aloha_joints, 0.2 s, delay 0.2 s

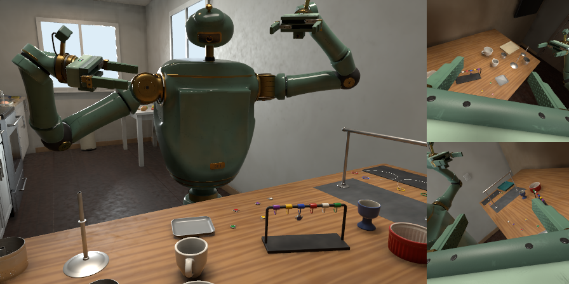R joints 17 60 34 112 -72 96 -51, 385 -334 366, 31 94 -13, 90 -33 -29, 110. L joints 103 56 -31 130 -107 89 12, 375 140 498, 60 -72 -34, -75 -66 6, 110. Torso joints 303. Camera 1128 -429 366, -90 38 -22, 39 92 0
[1.806, 0.985, -0.535, 2.270, -1.872, 1.545, 0.213, 1.00, 0.297, 1.049, 0.597, 1.948, -1.261, 1.681, -0.885, 1.00, 0.303]

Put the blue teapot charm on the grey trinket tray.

[1.804, 0.985, -0.535, 2.270, -1.872, 1.544, 0.212, 1.00, 0.433, 1.034, 0.330, 1.982, -1.124, 1.394, -0.882, 1.00, 0.304]
